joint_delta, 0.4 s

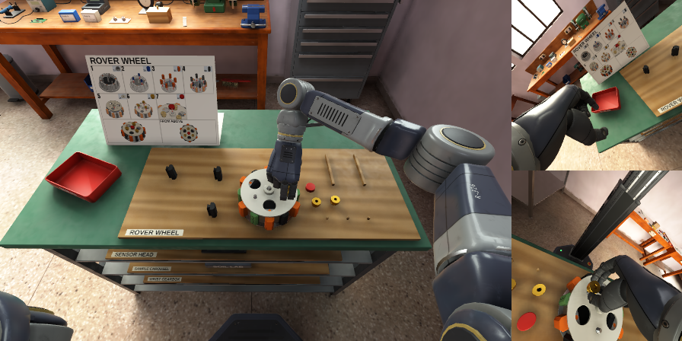R joints 16 79 -88 59 110 -107 -121, 450 -82 120, 0 -1 -100, -98 20 0, 19, tips 15 30 124, 24 65 125, 6 63 125, -10 43 56, -22 41 51. L joints 94 69 -41 99 77 -102 -10, 357 501 302, 0 0 -100, -100 0 0, 25, tips 15 -19 125, 15 -75 126, 6 -44 75, -10 -40 66, -21 -39 59. Torso joints 603. Base. Head 0 52. Camera 109 3 637, 61 0 -79, 0 -100 0

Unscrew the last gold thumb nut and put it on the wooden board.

R725476515609525620727485t500509498i499496499m500495498r500499500l500500500 L500500500499500500499501t500500500i500500500m500500500r500500500l500500500 B500500500 E500500
